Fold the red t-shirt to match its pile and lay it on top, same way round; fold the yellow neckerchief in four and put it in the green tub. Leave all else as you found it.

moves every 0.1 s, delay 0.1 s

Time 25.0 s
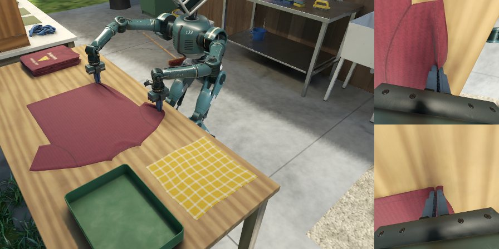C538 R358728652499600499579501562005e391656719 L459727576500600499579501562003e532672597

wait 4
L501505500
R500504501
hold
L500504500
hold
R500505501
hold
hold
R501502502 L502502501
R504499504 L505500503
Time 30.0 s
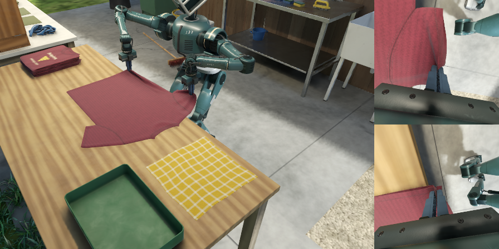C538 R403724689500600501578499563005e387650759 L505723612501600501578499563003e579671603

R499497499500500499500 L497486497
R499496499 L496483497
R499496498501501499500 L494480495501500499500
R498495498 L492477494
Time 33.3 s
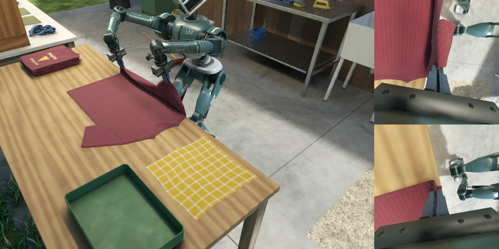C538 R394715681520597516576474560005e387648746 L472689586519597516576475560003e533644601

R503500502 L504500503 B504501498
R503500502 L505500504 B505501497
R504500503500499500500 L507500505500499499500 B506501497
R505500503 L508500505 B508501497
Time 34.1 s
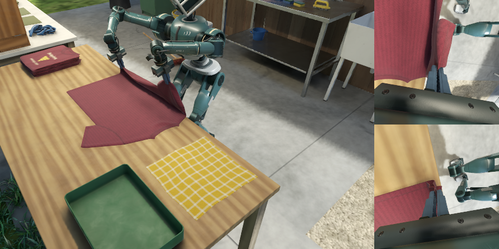C538 R394715681520597516576474560005e384648746 L472688586520597516576475560003e534644594

R509500505500498500500 L513500509 B512502493
R509500506500498500500 L514500510e516497500 B513502493
R510500506 L514500510501499500500 B514502493
R510501506500499500500 L515500510501498500500 B515501493
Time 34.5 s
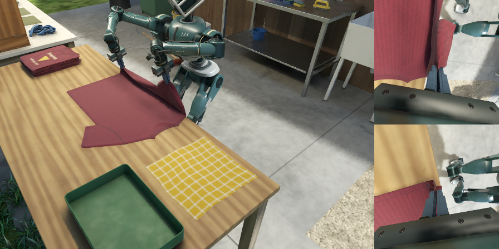C538 R394715681520597516576474560005e381647746 L472689586520597515576475560003e536644589

R511501506501498500500 L516500511 B516502492
R511500507 L517500512500498499500 B516502492
R511500507500498500500 L517500512500498499500 B517502491
R511500507 L517500512 B517502491
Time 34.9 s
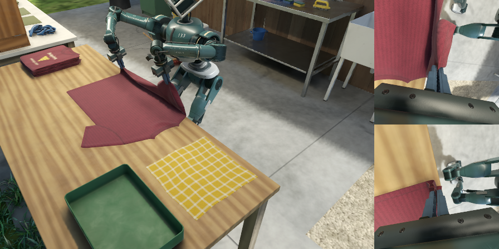C538 R394715681520597516576474560005e378648746 L472689586520597516576475560003e536645582

R512500507500498500500 L517500512501498500500 B517502491
R512500507 L518500512 B517502492
R512500507500498499500 L518499513500498500500e519500503 B517502491
R512500507500498499500e502497504 L517500513e518499503 B517502491
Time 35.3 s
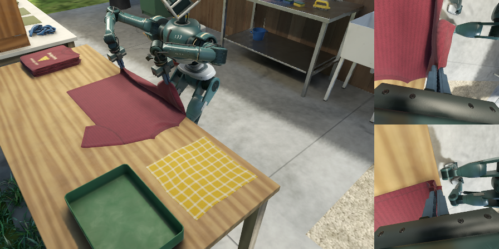C538 R394715681520597516576474560005e375648746 L472689586520597516576475560003e536646576

R512500508500498500500 L517500512500498499500 B517502491
R512500507500498500500 L518500512 B517502492
R511500507 L517500512501498500500 B517502492
R512500507500498500500 L517500512 B517502491
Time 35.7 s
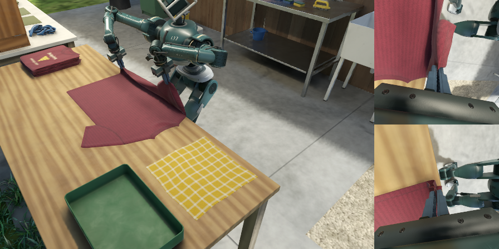C538 R394715681521597516576474560005e372647745 L472689586520597516576475560003e536647570

R511500506 L516500511500498500500 B516502491
R510500506500499500500 L515500511 B515502492
R510500506500499500500 L515499511500499499500 B514501493
R510500506501498500500 L514500510501499499500 B514501493
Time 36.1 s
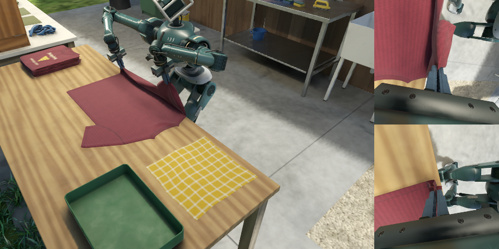C538 R394715681520597515576475560005e369647745 L472689586520597515576475560003e534649565

R509500506 L512500509501498500500 B513502494
R508500505500499500500 L512500508 B512502494
R507500504500499500500 L512500507 B510501494
R507500504 L510500507500499499500 B510501495
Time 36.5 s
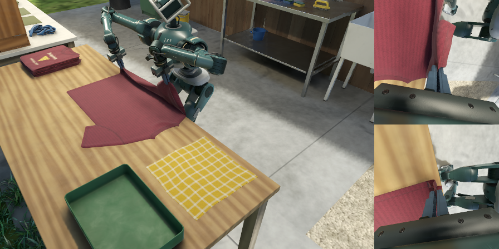C538 R394715680520597516576474560005e367647744 L472689585520597516576475560003e533651561

R506500504500499499500 L509500507 B509501496
R505500503 L508500505 B508501496
R505500503500499500500 L506499504 B506501496
R504500502 L505499504500499500500 B505501497
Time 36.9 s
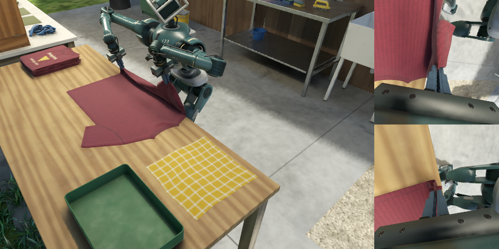C538 R394715681521597516576474560005e366648744 L472688585520597516576474560003e532652559

R503500501 L504500503 B504500498
L503500502
R501500501 B501500499
hold
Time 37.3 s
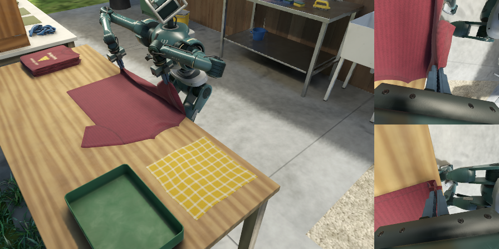C538 R394715681520597516576474560005e365648744 L472688586520597516576474560003e532653558

hold
hold
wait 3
R499500500 L498500498501500499500
R499500499501500499500 L495500496
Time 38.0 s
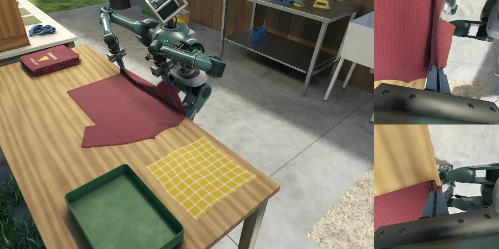C538 R394715681520597516576474560005e365648744 L472688585520597516576474560003e531652558

R497500498502500497500 L491501492502500498500
R496500497503500497500 L488502490502500497500
R496501497503500497500 L486503488503500496500
R496501496503500496500 L484504487503500496500
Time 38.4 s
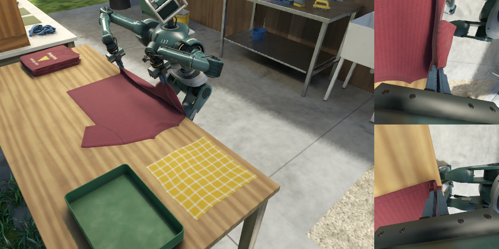C538 R393715680524595519575470559005e364648741 L468689582524595518575470559003e526651557

R496501496503500495500 L484505486504500496500
R495501497503500496500 L484505487504500496500
R496502497504499496500 L485506487503500496500
R496502497504499496500 L485506488503500496500
